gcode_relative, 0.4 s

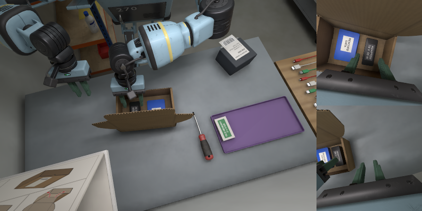R 536 -212 151, 34 0 -94, 1 -100 0, 24. L 573 -43 90, 34 -1 -94, 1 -100 2, 55. Base. Camera 801 62 703, -32 -1 -95, 8 100 -4

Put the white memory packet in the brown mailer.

T2 G91 G1 X-10.8 Y72.4 Z28.9 A0.2 B0.1 C2.0 S54.6
